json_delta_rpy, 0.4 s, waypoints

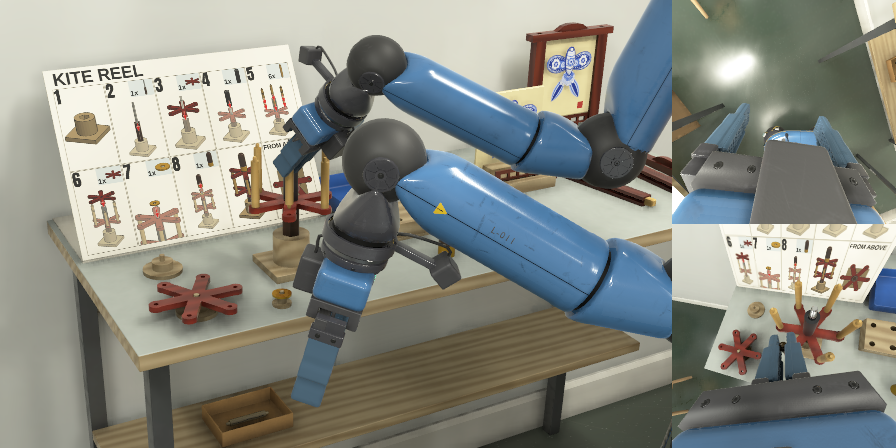R 626 -303 190, 53 -41 -74, -62 -78 0, 10. L 561 171 154, 26 -4 -97, -14 -99 0, 94. Base. Camera 525 1033 675, 2 -92 -40, -100 -3 1

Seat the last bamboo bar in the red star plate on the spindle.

{"right": {"position": {"x": -0.1, "y": 0.2, "z": -4.3}, "grip": 0.00}, "left": {"position": {"x": -0.2, "y": -0.1, "z": 0.1}}, "base": {"forward": -0.1, "left": 0.1, "turn_left": 0.0}}
